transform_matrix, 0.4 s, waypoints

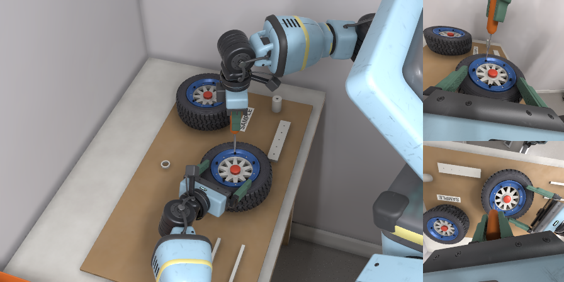R 569 -68 196, 1 1 -100, -64 77 0, 22. L 537 16 98, 10 -96 -27, -99 -11 0, 110. Base. Camera 43 627 1078, 45 -51 -74, -78 -63 -4
right matrix: -0.769 -0.639 0.005 0.569 -0.639 0.769 0.009 -0.068 -0.010 0.004 -1.000 0.196; gripper: 0.022
left matrix: 0.029 -0.994 0.102 0.537 -0.269 -0.106 -0.957 0.016 0.963 0.000 -0.270 0.098; gripper: 0.110
base: 0.000 0.000 0.000

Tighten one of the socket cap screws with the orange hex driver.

right matrix: 0.074 -0.997 0.008 0.571 -0.997 -0.074 0.007 -0.069 -0.006 -0.009 -1.000 0.194; gripper: 0.000
left matrix: 0.037 -0.995 0.098 0.536 -0.286 -0.104 -0.953 0.015 0.958 0.007 -0.288 0.092
